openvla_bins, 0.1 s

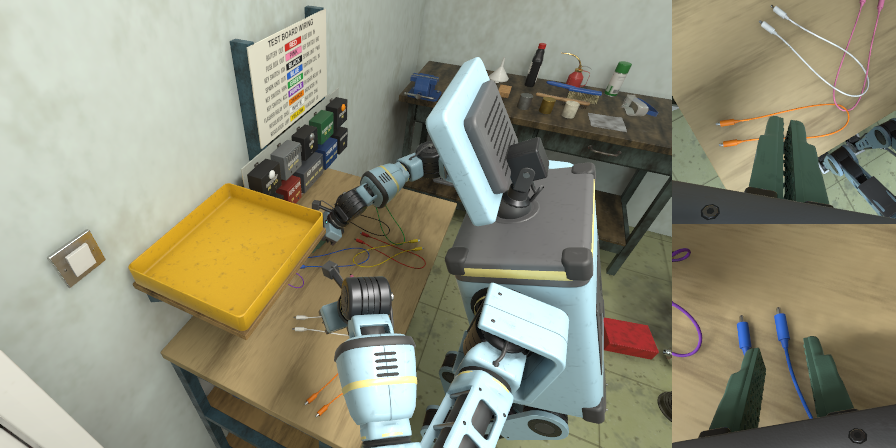R -79 69 1302, -62 62 47, -10 -67 74, 31. L 11 205 831, -18 40 90, 92 -25 30, 4. Base. Camera 981, 1 -75 -66

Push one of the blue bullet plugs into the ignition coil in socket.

125 132 130 128 128 128 57 128 128 128 128 128 128 16 128 128 128
